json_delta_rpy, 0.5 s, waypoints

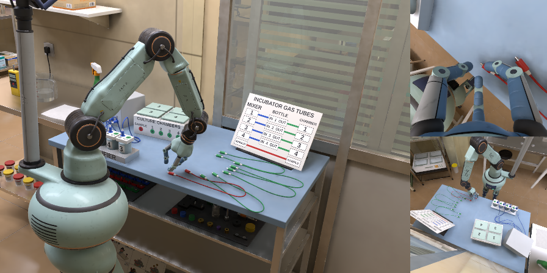R 337 -120 48, -3 47 -88, 4 -88 -47, 26, tips 0 -21 147, 18 11 147, -18 11 147. Base. Camera -963 -968 897, 80 43 -42, 49 -87 5

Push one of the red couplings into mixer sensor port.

{"arm": {"position": {"x": 22.9, "y": -30.9, "z": 35.4}, "rotation": {"roll": -6.4, "pitch": -0.9, "yaw": -6.4}, "grip": 0.13, "thumb": {"thumb_x": 0.0, "thumb_y": 3.5, "thumb_z": -0.5}, "index": {"index_x": -4.0, "index_y": -2.5, "index_z": -1.0}, "middle": {"middle_x": 4.0, "middle_y": -2.5, "middle_z": -1.0}}}
